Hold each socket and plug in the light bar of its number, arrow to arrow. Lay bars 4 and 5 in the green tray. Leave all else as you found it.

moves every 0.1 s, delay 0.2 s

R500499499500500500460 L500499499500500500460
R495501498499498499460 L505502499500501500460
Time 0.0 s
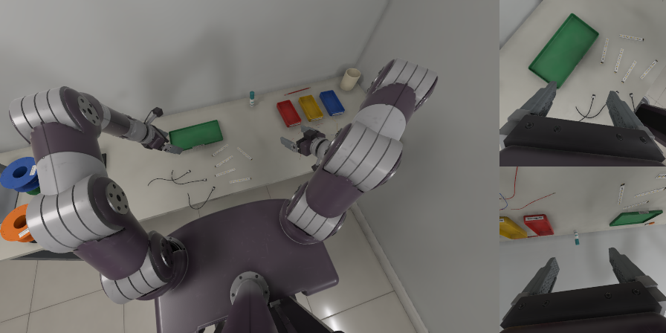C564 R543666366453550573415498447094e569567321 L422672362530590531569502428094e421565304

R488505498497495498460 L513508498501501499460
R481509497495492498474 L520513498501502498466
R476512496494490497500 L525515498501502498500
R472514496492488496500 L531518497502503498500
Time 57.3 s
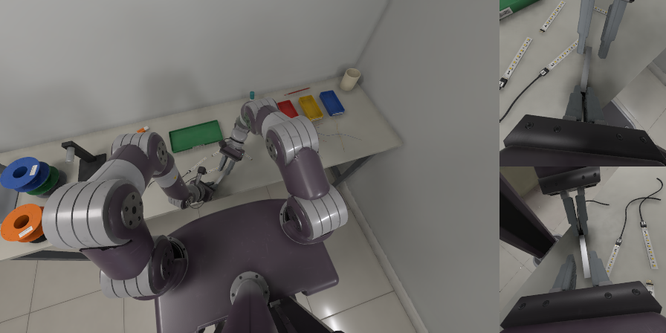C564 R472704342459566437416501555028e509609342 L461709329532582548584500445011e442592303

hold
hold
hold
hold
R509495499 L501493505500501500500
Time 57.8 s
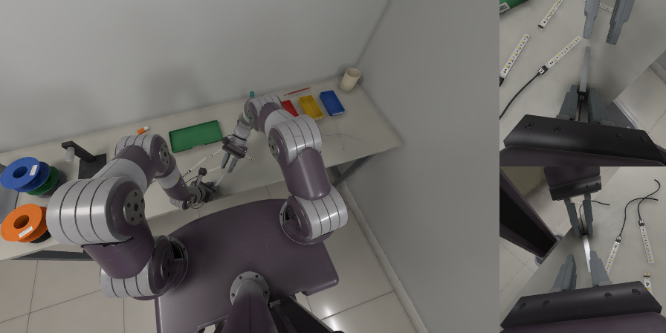C564 R474702344459566437416501555028e511607343 L460711329531582548584500445023e442594303

R517490499 L501487512500502500505
R522486499 L502486521500504500500
R523485499 L502489530500505499500
R521487500 L502492538500506499500
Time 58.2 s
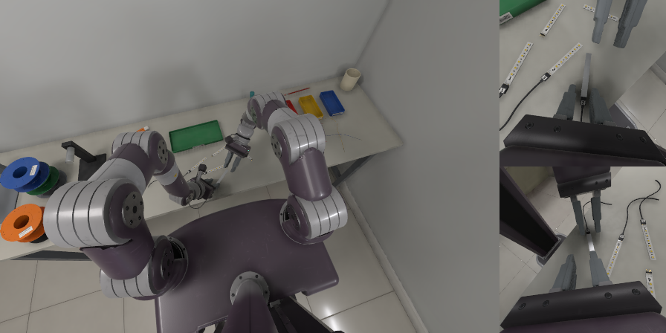C564 R479700344459566437417500555028e513604343 L461708332532582547583500444028e442592303

R516490500 L503492544500507500500
R509494499 L503492547501508500500
L503492547501509500500
L502492544500508500500
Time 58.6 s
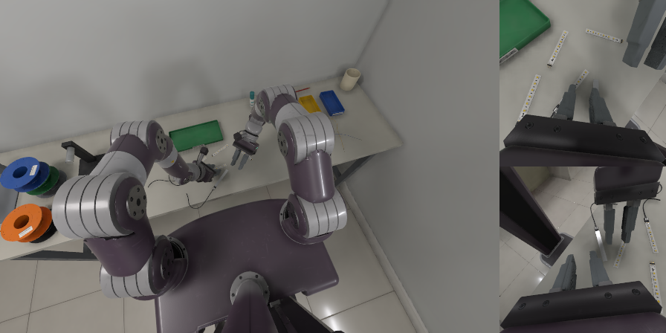C564 R487695344459566438417500555028e519598343 L462704350537582544577499436028e441589308

L502492540500507500500
L502493535501506499500
L502494529501505499500
L501495523501504500500
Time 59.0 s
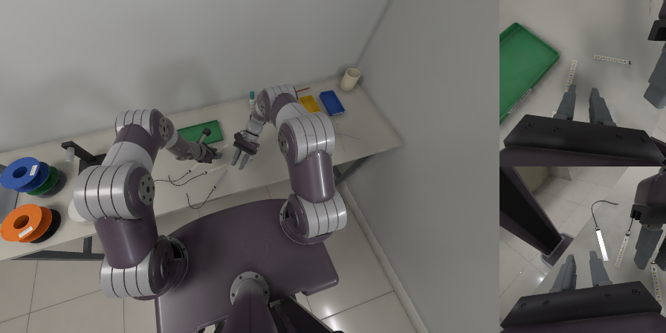C564 R487695343459566437416501555028e519598343 L464702368542582539569499427028e440590317

L501496516501503500500
L501497509
hold
L500499499500500500500
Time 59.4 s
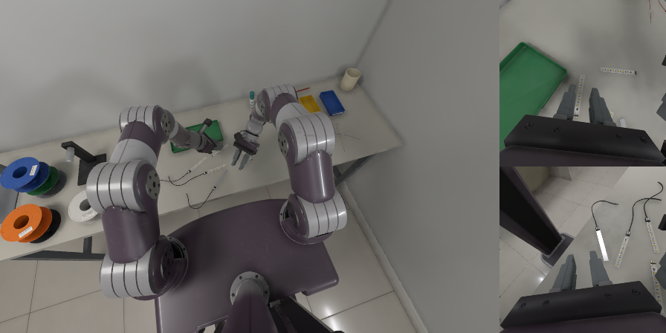C564 R487695343459566437416501555028e519598343 L465700377545581537564499424028e440592321

hold
hold
L502507500500500500494
L503515501
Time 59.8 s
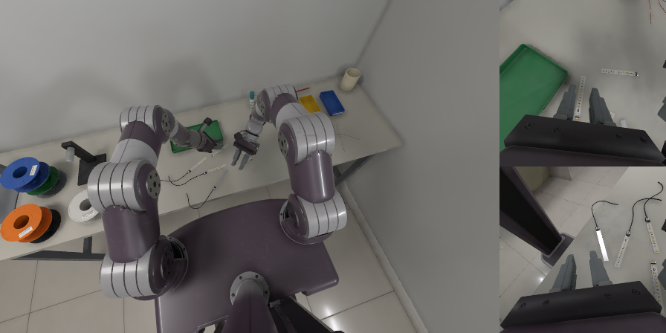C564 R487695343459566437416501555028e519598343 L465700378545581537564499424028e440592322

L504518502
L503517502501500500500
L502514500
L501511499
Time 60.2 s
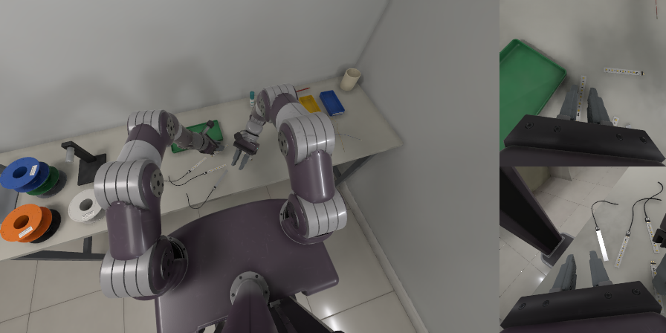C564 R487695343459566437416501555028e519598343 L466706379545581537564499423022e441598323

L500507499
L500503499
hold
L500500499
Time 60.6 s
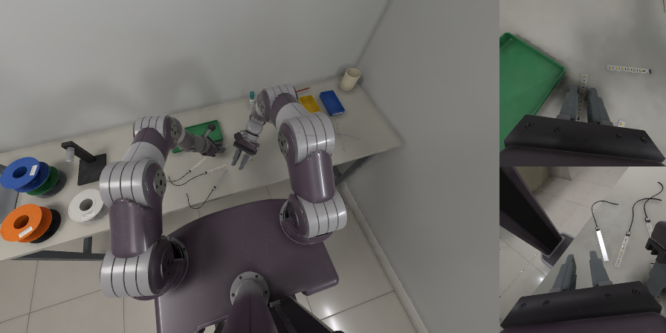C564 R487695343459566437416501555028e519598343 L466711379545581537564500423022e441603323

hold
L500500499500500500478
hold
hold
hold
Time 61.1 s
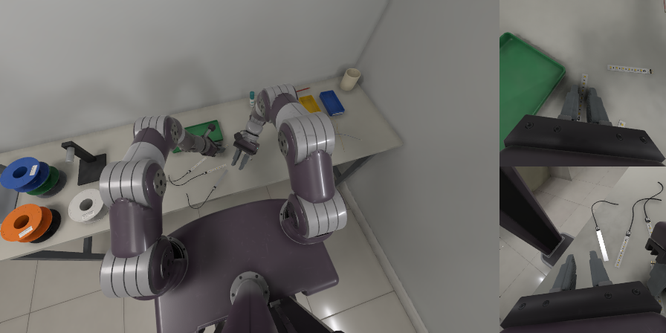C564 R487695343459566437416501555028e519598343 L466711379545581538564500423011e441603324

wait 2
L499491499
L496482499
L486478502500499500500
L475481505500498500500
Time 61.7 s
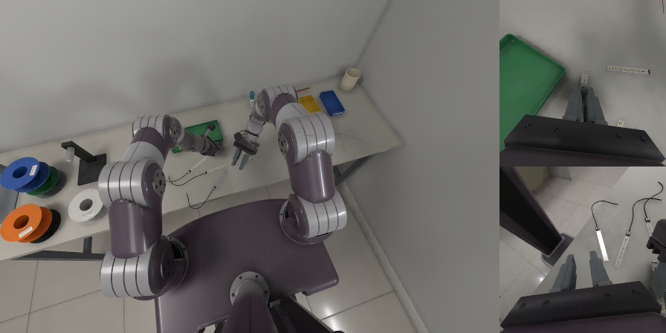C564 R487695343459566437416501555028e519598343 L466708379545581538564500424011e441600323

L465488507500498500500
L457494509500497500500
L453497511500496500500
L452498511500496501500
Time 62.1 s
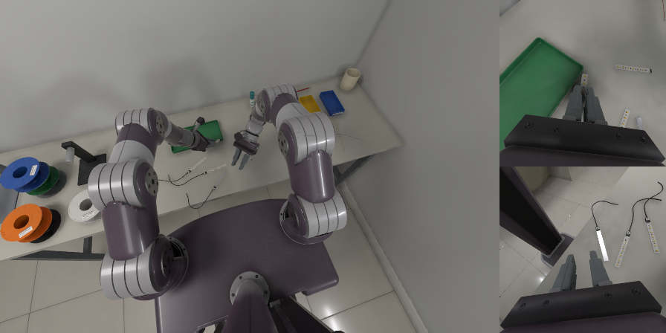C564 R487695343459566437416501555028e519598343 L454702382544581539566500425011e435596323

L454498510500496501500
L458498509
L464498507500497500500
L470499506
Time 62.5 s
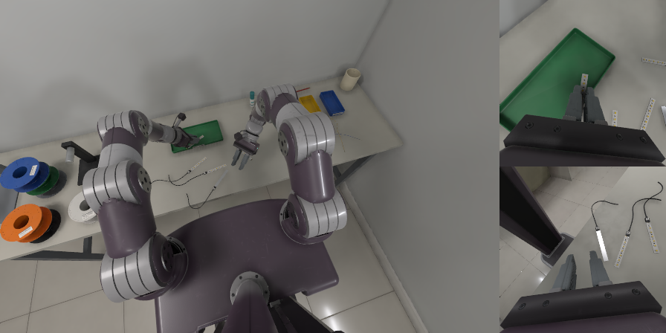C564 R487695343459566437416501555028e519598343 L432702388542581541570500429011e421600322

L476499505501498501500
L482499503501498501500
L490498502
hold
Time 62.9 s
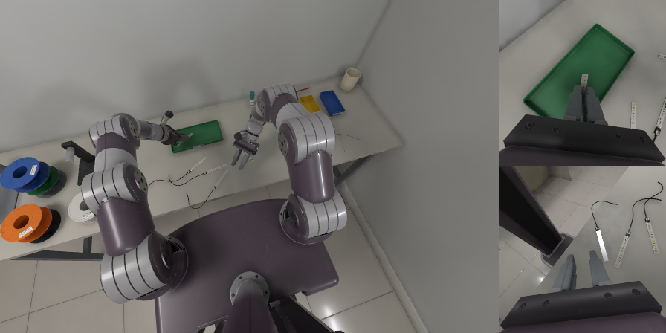C564 R487695343459566437416501555028e519598343 L421702390540581543573500431011e415604321

hold
L501499499
L501500499
L502505500
L504511501500499500500
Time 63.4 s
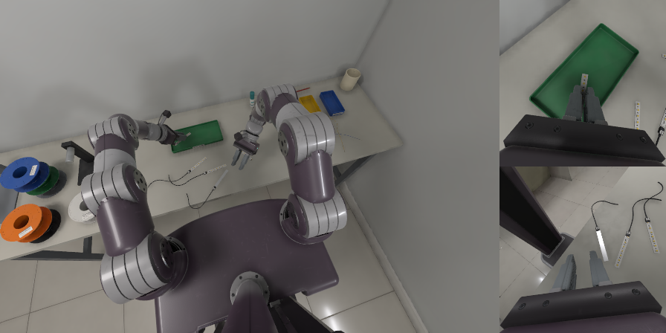C564 R487695343459566437416501555028e519598343 L420702391540581543573500432011e415604321

L503514500
L502513499
L501511499
L501508499500500500512
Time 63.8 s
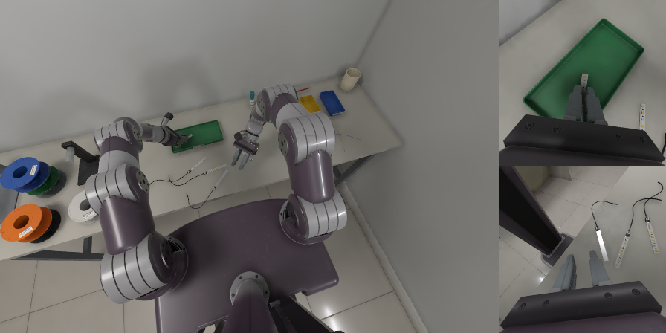C564 R487695343459566437416501555028e519598343 L421707391540581543573500432011e415609322

hold
hold
hold
hold
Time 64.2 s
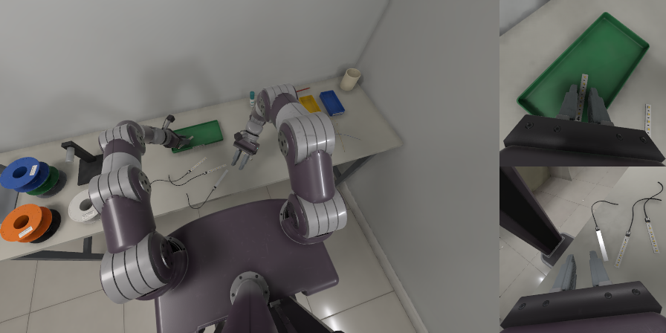C564 R487695343459566437416501555028e519598343 L422710391540581543573500432023e415612322

hold
R501500503503502499500 L500491499
R501501507506505498500 L499483498
R501502509507508497500 L494479494
R501502512509510497500 L488480490
R502503514511512496500 L483488488
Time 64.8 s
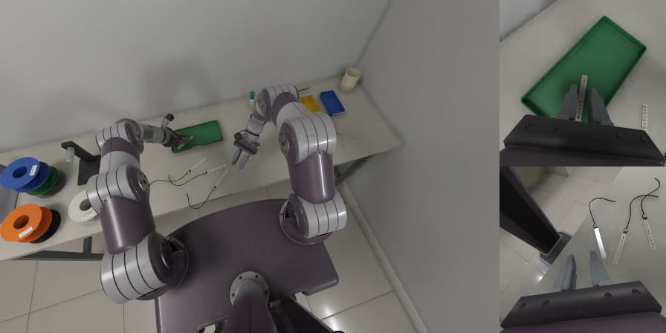C564 R487695345458569441418500558028e520596342 L421707391539581543573500432023e415608322

R502503516512513495500 L481497487
R502503517513513495500 L484501487
R502502518513513496500 L488501490
R503502516512512496500 L493500494
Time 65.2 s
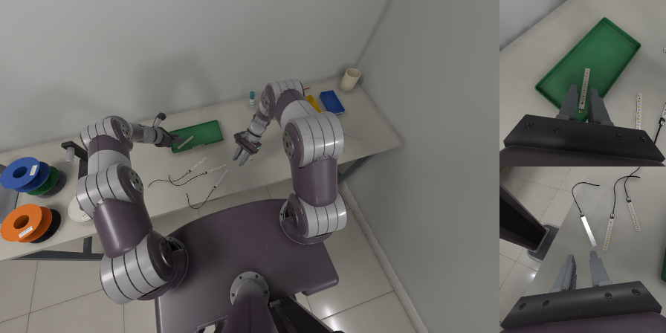C564 R488697351455579460429495570028e521591340 L414702387539581543574500432023e411603320

R503501513509513495500
R501500508497524494500
R500500502485536493500
R500500500479541492500
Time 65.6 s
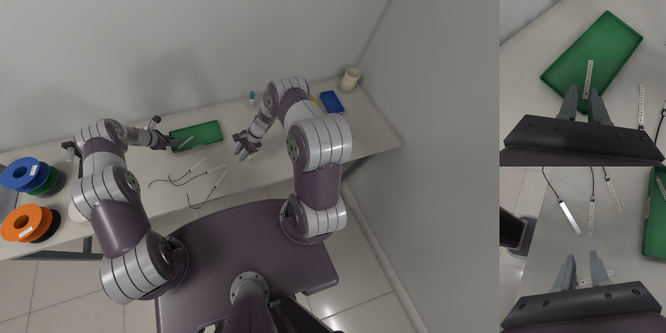C564 R489698359455588484446488584028e522586336 L411702385540581543573500432023e408603318

R501499499478542492500
R501499499479543493500
R501499500481541493500
R501500504491529496500
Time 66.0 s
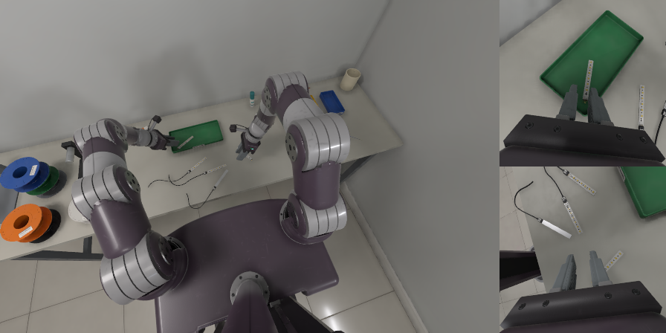C564 R489698359455588484505520598028e521584338 L411702384540581543573500432023e409603318

R501501510502516499500
R501501513509511500500
R502500515511512499500
R503500515512512499500
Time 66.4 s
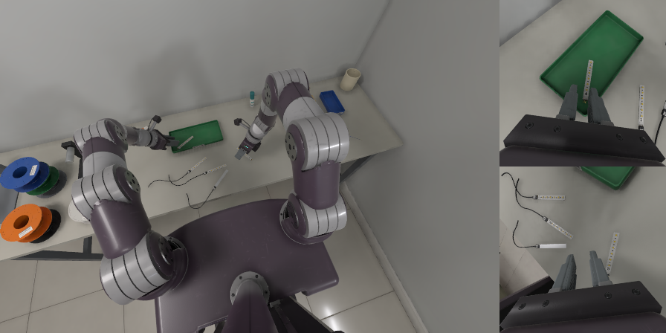C564 R489699361455589491540529587028e521584338 L411702384540581543573500432023e409603318

R503501515512512499500
R503501515511512499500
R503500513510511499500
R503499511509509499500
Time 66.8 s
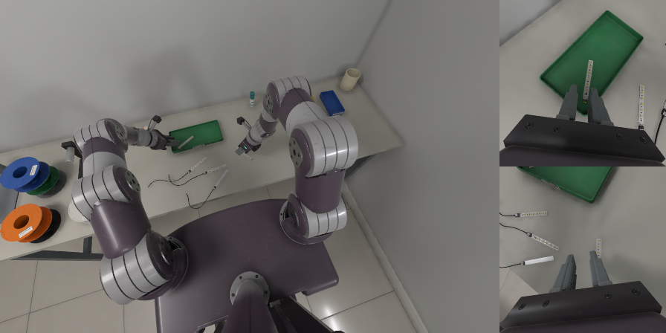C564 R490700368457589514555514582028e522584332 L411702385540581543573500432023e409603318

R502499509508507499500
R502499507506506500500
R501500506505505500500
hold
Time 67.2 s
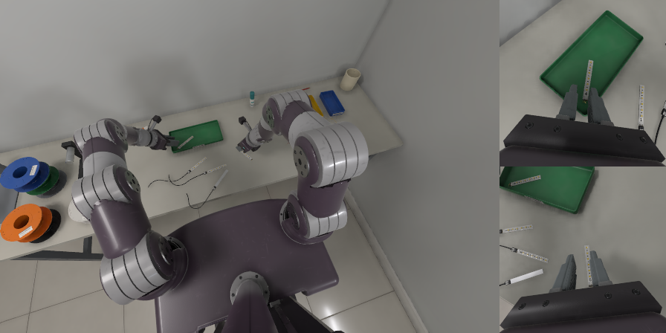C564 R491700373461587531567503575028e522588324 L411702385540581543573500432023e409603318

hold
hold
R500507500500500500494
R500516500
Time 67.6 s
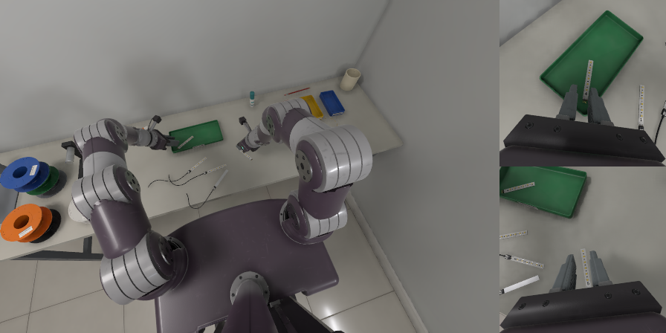C564 R491700375463586536570500572028e522590321 L411702385540581543573500432023e409603318

R499520500e496516509
R499520500501501500500
R500516500
R500512499
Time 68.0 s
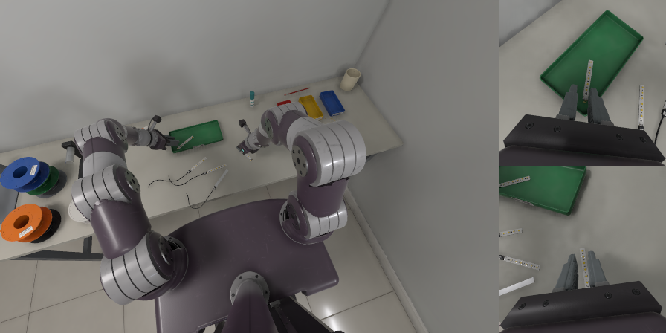C564 R491707375463586536570500572022e521596324 L411702385539581543573500432023e409603318

R500507500
R501503499
R501500499
hold
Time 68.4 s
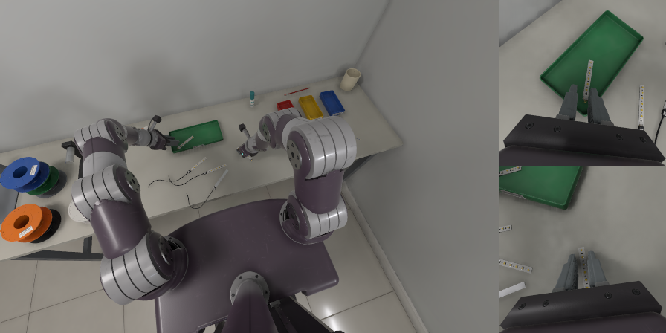C564 R491712376463586537570500571022e521600324 L411702385540581543573500432023e409603318

hold
R501500499500500501478
hold
R501499500
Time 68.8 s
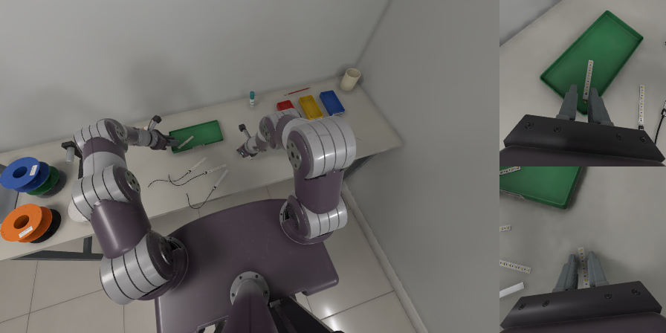C564 R491712376463585537570500571022e521600324 L411702385540581543573500432023e409603318

hold
hold
hold
R499489500
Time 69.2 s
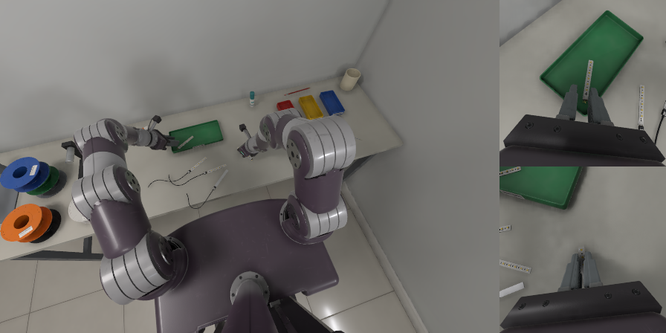C564 R491712376463585537570500571011e521600324 L411702385540581543573500432023e409603318

R495479501500498500500
R484477506500495500500
R472482512500491500500
R461490518500487500500
R455495521500485500500 L500500500
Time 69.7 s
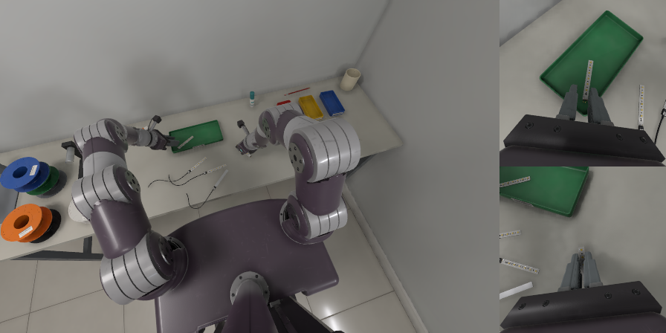C564 R488706377462585536568500573011e520595325 L411702385540581543573500432023e408603319

R452497522500484500500
R451496522500483500500
R453496521500484501500
R456497520501486501500
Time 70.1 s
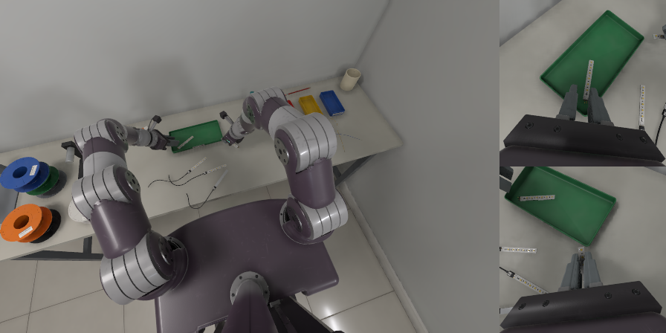C564 R467703388455586525548500588011e507595339 L411703385539581543574500432023e409603318

R462497517501487501500
R468497515501489501500
R476497512500492501500
R482498509500494501500
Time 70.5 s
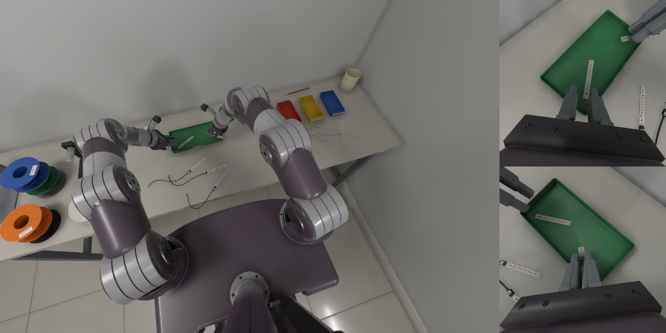C564 R449703396451586515529500596011e499604344 L411703384539581543574500432023e409603318

R491498504
hold
R501499499501500500500
R501499499
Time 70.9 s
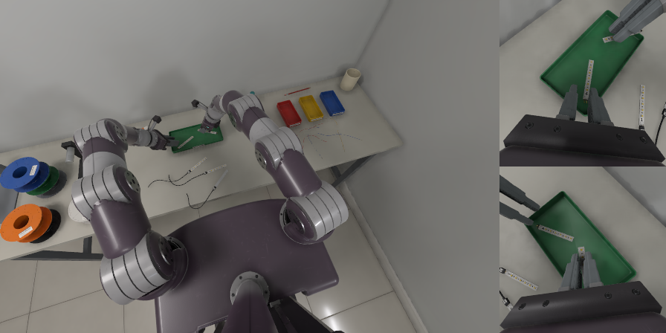C564 R443703400449585511522500598011e498609345 L411703384540581543573500432023e409603318

hold
R501500499
R501506497
R501511496
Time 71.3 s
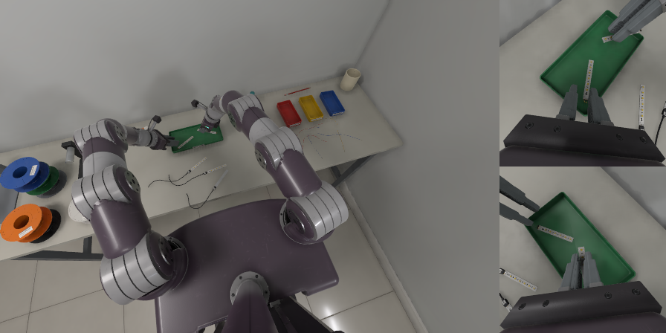C564 R443703400450586512522500598011e498609345 L411703384540581543573500432023e409603318

R501514496500501501500
R501513498
R502511498
R501507499500500500512
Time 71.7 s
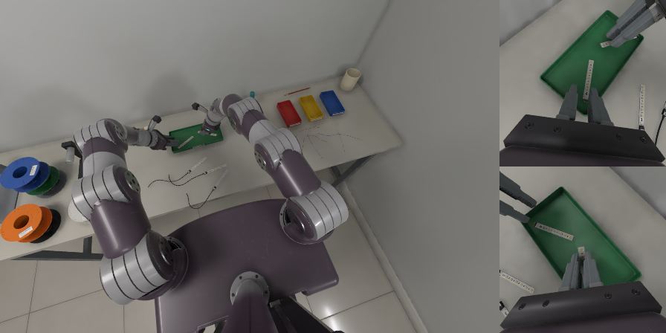C564 R443708399449585512523500597011e498615344 L411703384540581543573500432023e409603318

R501503499
R501500499
hold
hold
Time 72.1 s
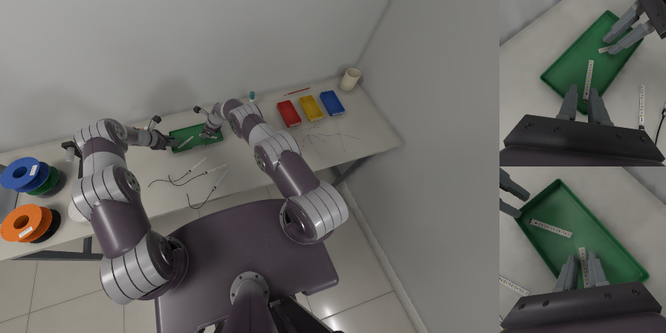C564 R443711399449585511523500597023e498617344 L411703384540581543573500432023e409603318

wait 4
R502498499
hold
hold
R501499498
R501497498 L501498498
R502488498 L499492491
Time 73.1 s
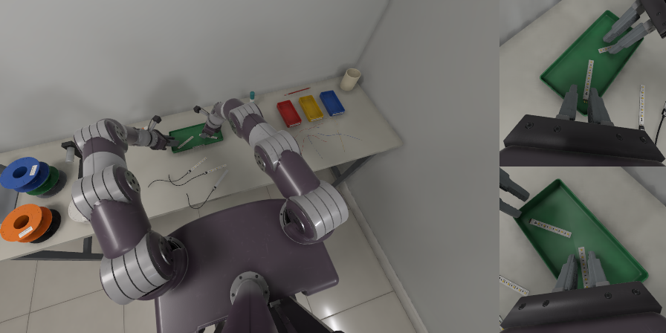C564 R443711399449585511523500597023e498617344 L411703384540581543573500432023e409603318

R504478497 L496486483
R510471491 L494481475
R518469484500500500537 L493476471500500500537
R528470477 L492472466
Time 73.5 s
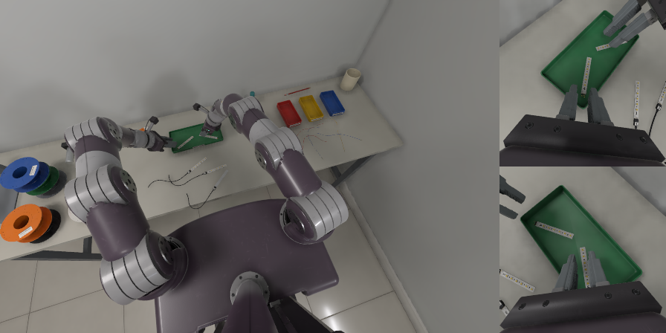C564 R444705398449585512523500597023e498611344 L409699380539581543574500432023e408599316

R535472472 L491470462
R537475470 L491470462
R536478470 L492471464
R532482474 L493475468
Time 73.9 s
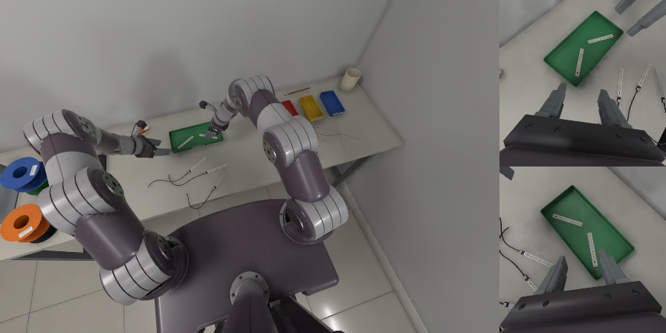C564 R457691387449585513523500597060e505586341 L404686364539581544574501433060e403581307

R527485478 L494479473
R521488482 L495483479
R516491486 L497487484
R510495492 L498493490
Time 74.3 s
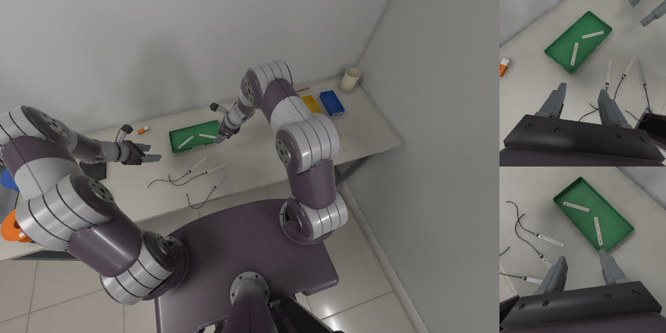C564 R467685379449585512523500597060e510578337 L401677354539581544574501433060e402572300

hold
hold
hold
hold
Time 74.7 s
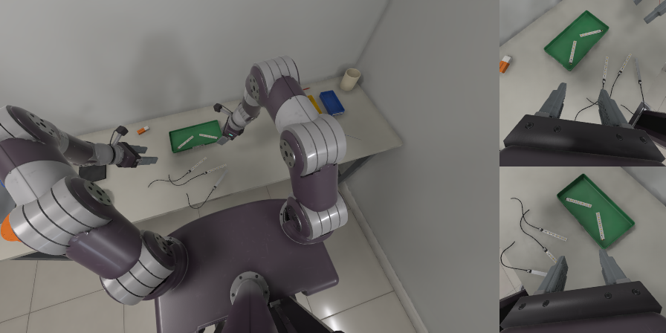C564 R471683376449585512523500597060e513574335 L400675350539581543574500432060e401569297

hold
L502498499
hold
hold
hold
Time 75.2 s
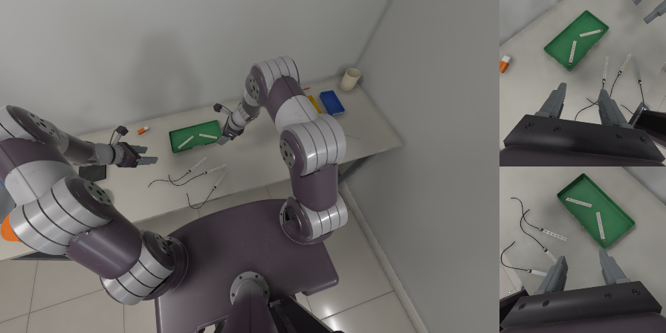C564 R471683376449585511523501597060e513574335 L400675350539581543574500432060e402569297

hold
hold
hold
hold
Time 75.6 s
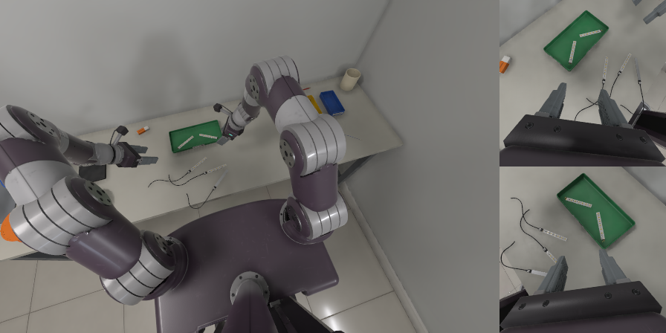C564 R471683376449585511523501597060e513574335 L400675350539581543574500432060e402569297

hold
hold
hold
hold
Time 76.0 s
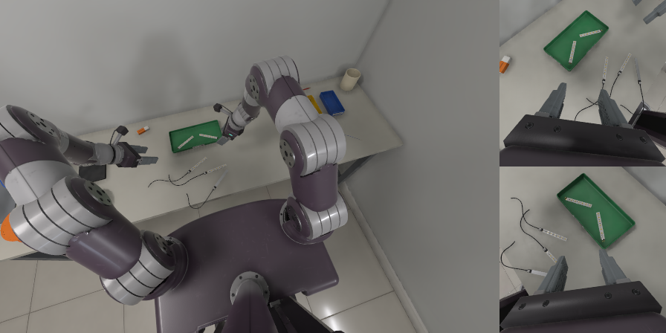C564 R471683376449585511523501597060e513574335 L400675350539581543574500432060e402569297

done
